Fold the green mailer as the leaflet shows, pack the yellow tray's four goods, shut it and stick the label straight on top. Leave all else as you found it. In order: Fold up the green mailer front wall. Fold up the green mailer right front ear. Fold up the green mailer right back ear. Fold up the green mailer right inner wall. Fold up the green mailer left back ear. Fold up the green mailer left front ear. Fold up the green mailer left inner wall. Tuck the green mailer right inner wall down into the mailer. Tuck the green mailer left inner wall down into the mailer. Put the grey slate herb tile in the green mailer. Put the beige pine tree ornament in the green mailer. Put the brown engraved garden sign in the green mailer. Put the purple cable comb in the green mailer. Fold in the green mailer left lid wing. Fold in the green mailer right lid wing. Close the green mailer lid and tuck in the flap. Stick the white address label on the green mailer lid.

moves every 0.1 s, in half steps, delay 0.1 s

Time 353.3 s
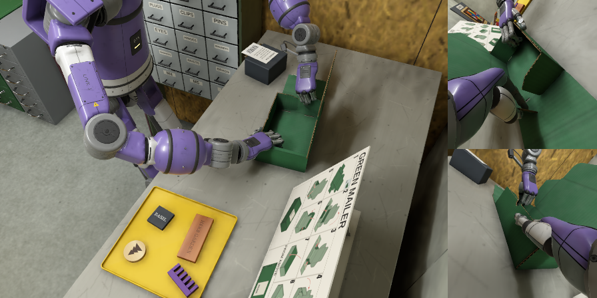C551 R520728427532593517574465557000t565595580i523581605m505584611r487578606e423662392 L561721477530595494529497596000t503458621i518454622m507455563r490457556e520641556

Rt499500500i500480485m500477484
Ri500477479m500475476
Ri500497498m500497498r500494495
Ri499499498m500498498r501493495
Ri498499498m500498497r501494496
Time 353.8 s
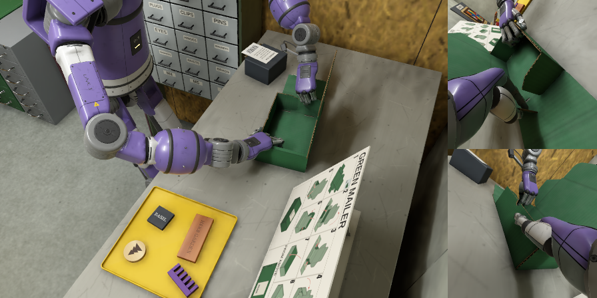C551 R521728427531593517574465557000t565595579i524559589m505561593r487576604e423662392 L561721477530595494529497596000t503458621i518454622m507455563r490457556e520641556

Ri499497497m500497497r500494497
Ri500497497m500497496r500494497
Ri500498497m500497496r500495497
Rr500495497
Ri500498497m500498497
